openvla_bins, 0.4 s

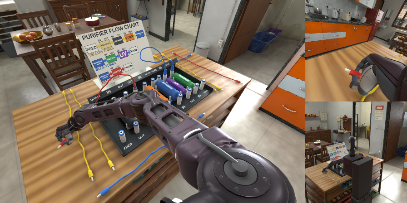R -388 184 616, -21 92 33, -91 -30 28, 3, tips 14 28 90, 16 48 91, 5 38 53, -9 35 47, -18 35 43. Base. Head -41 46. Camera 616, 0 -70 -72

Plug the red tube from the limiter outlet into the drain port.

134 106 118 167 94 114 0 128 128 128 128 128 128 128 128 128 128 128 128 128 128 128 128 128 128 128 128
